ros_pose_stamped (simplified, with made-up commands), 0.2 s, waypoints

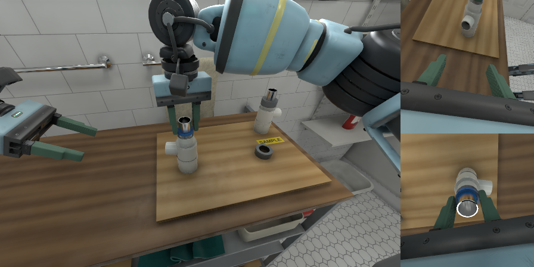R 528 -52 161, 0 0 -100, -7 100 0, 41. L 533 175 153, -1 -82 -57, -100 2 0, 73. Base. Camera 231 -20 371, 77 -18 -61, -23 -97 0
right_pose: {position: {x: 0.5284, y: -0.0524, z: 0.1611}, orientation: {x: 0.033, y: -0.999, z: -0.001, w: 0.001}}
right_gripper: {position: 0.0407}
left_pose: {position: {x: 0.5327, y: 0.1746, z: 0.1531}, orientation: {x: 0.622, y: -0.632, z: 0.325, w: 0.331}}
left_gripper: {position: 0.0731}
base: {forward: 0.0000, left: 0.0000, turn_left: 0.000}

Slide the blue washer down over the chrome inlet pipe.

right_pose: {position: {x: 0.5284, y: -0.0524, z: 0.1551}, orientation: {x: 0.032, y: -0.999, z: -0.002, w: 0.001}}
right_gripper: {position: 0.0348}
base: {forward: 0.0001, left: 0.0000, turn_left: 0.000}
